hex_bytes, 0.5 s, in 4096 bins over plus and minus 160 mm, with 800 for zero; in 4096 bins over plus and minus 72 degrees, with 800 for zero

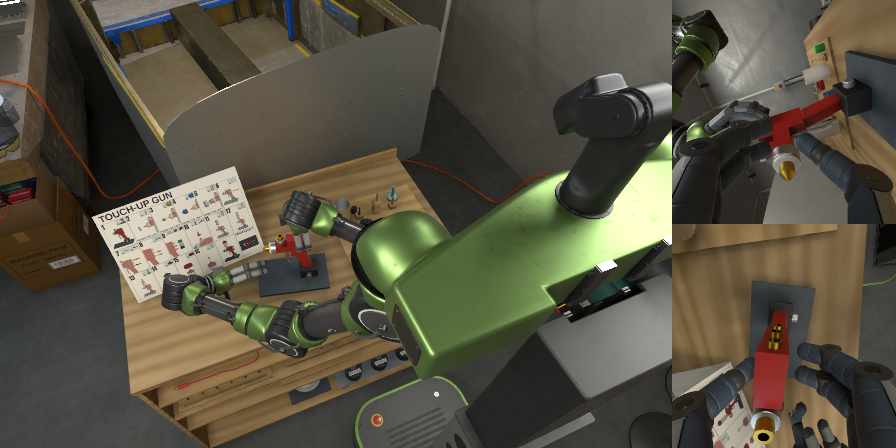R -114 987 702, 0 100 1, 34 1 -94, 33, tips 0 -31 146, 12 20 145, -12 17 145. L -219 1031 637, 93 0 36, -15 91 39, 21, tips 0 20 145, 12 -19 146, -12 -19 146. Base. Camera 2066, -1 79 61, 100 1 0

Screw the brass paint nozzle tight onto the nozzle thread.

7F48246FD7F77F97F99E38007B77FF80085980D80088C8148018017DE800800800D4A800800800800800800800800800800800800
